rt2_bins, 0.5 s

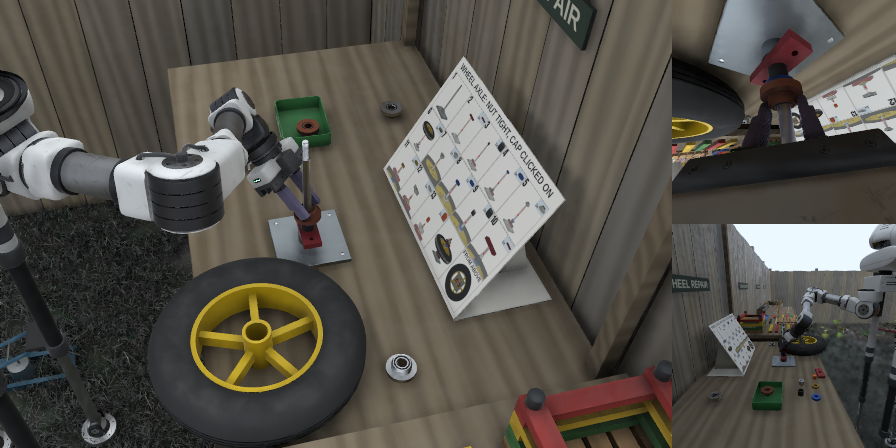R 712 24 899, 51 -39 -76, 61 79 0, 34. Base. Camera 578 -919 1823, 14 69 -71, 98 -19 1

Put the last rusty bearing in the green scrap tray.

0 128 128 168 128 128 128 255 128 128 128
